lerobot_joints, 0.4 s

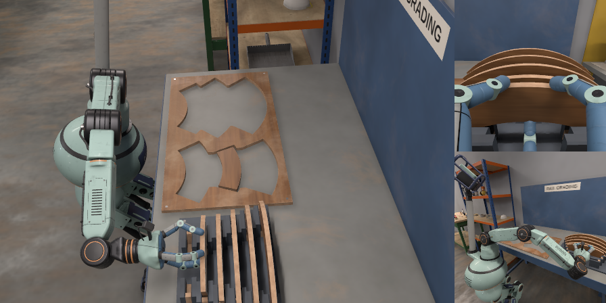R joints 84 68 53 103 90 -3, 268 -677 117, 100 -2 0, -1 -87 -49, 67, tips 0 -38 146, 31 19 146, -44 25 146. Torso joints 180. Base. Camera 353 -1494 1115, 0 76 -65, 100 -4 -5
{"j1.pos": 84.5, "j2.pos": 68.4, "j3.pos": 53.3, "j4.pos": 102.6, "j5.pos": 90.3, "j6.pos": -2.8, "grip.pos": 47, "thumb_x.pos": 0.0, "thumb_y.pos": -37.6, "thumb_z.pos": 145.9, "index_x.pos": 31.1, "index_y.pos": 18.5, "index_z.pos": 145.7, "middle_x.pos": -43.6, "middle_y.pos": 24.6, "middle_z.pos": 146.2, "t1.pos": 180.0, "forward.pos": 0.0, "left.pos": 0.0, "turn_left.pos": 0.0}

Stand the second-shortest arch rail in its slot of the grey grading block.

{"j1.pos": 84.3, "j2.pos": 69.3, "j3.pos": 53.0, "j4.pos": 102.7, "j5.pos": 90.3, "j6.pos": -3.6, "grip.pos": 36, "thumb_x.pos": -1.0, "thumb_y.pos": -33.6, "thumb_z.pos": 145.2, "index_x.pos": 21.9, "index_y.pos": 22.2, "index_z.pos": 144.1, "middle_x.pos": -22.0, "middle_y.pos": 12.6, "middle_z.pos": 141.3, "t1.pos": 180.0, "forward.pos": 0.0, "left.pos": 0.0, "turn_left.pos": 0.0}
